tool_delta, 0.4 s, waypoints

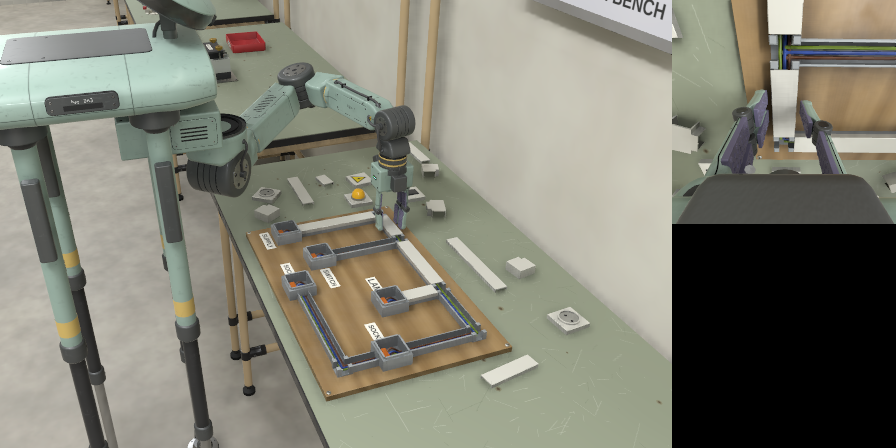R 127 832 1396, 0 100 0, -94 0 -35, 39. Base. Camera 876, 0 52 86, 100 0 0

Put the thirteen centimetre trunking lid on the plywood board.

R463474479500500501500 B500500500
